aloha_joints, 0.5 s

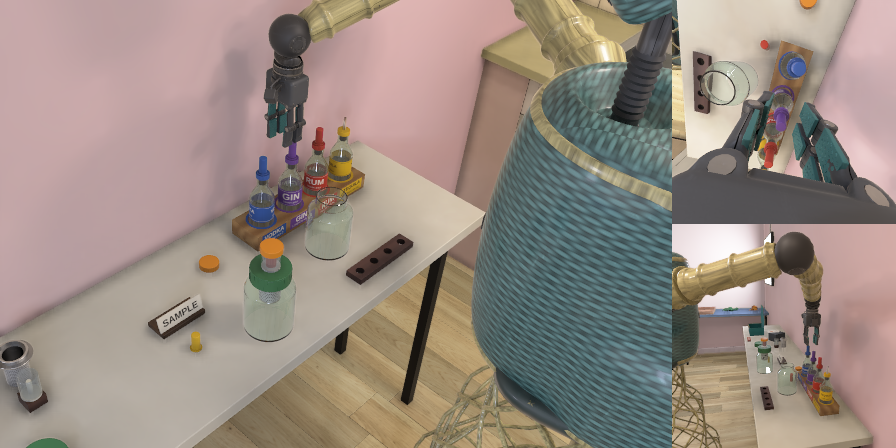R joints 112 42 57 105 102 68 -22, 736 -191 267, 1 0 -100, 98 -20 0, 37. Torso joints 801. Base. Camera -39 1032 1197, 35 -69 -63, -85 -51 8
[1.960, 0.729, 0.988, 1.836, 1.778, 1.195, -0.382, 0.33, 0.801, 0.000, 0.000, 0.000]

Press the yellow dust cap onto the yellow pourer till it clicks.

[1.898, 0.520, 1.039, 1.778, 1.790, 1.164, -0.228, 0.33, 0.800, 0.000, 0.000, 0.000]
